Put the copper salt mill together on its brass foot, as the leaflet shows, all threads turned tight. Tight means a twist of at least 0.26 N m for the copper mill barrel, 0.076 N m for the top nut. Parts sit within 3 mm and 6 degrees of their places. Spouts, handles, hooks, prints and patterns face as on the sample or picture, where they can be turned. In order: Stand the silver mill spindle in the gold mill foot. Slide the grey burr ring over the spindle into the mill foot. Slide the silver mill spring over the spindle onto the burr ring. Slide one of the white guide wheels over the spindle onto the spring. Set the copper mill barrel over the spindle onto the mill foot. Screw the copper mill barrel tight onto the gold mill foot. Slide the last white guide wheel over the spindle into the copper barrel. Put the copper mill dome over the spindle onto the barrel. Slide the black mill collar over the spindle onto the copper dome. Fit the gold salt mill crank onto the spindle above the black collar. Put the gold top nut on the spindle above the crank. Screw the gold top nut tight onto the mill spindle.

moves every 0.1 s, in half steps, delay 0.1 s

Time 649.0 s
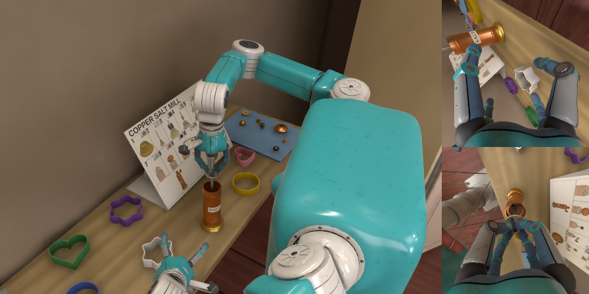C538 R497664437500600500502500600010t500491622i509500623m500514623r485500623e520618505 L479698389501558581552569450105t500546622i573500623m500427623r449500623e476632281

R501508498i485501491m498483490r519501489
R503508500t499509495i485501491m498483491r519501489
R503508500t499509495i485501491m497483491r519501489
Rt499509495i485501492m497483491r519501489
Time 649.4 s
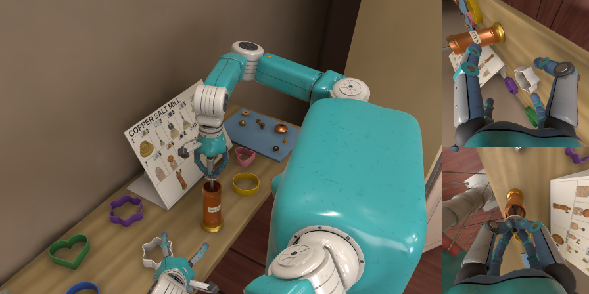C538 R497666437500600500502500600010t500491623i509500623m500514623r485500623e520619505 L479698389501558581552569450105t500546622i573500623m500427623r449500623e476632281

Rt499509495i485501492m497483491r519501489
Rt499509495i485501492m497483491r520501489
Rt499509495i485502492m497483491r519501489
Rt499509495i485502491m497483490r519502489
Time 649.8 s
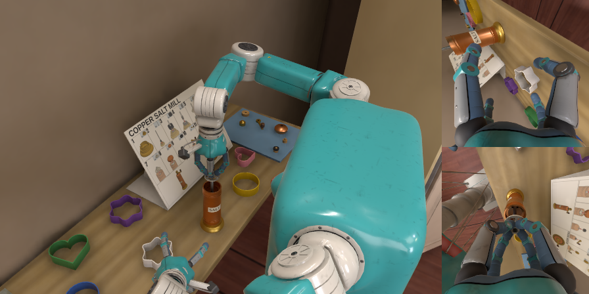C538 R497667437500600500502500600010t500491623i509500623m500514623r486500623e520619505 L479698389501558581552569450105t500546622i573500623m500427623r449500623e476632281

Rt499509495i485502491m497483490r519502489
R500500500t499509495i485502491m497483490r519502489
R500516500t499509495i485502492m497483491r520502489
R501532498t499509495i486502492m497483491r520502489
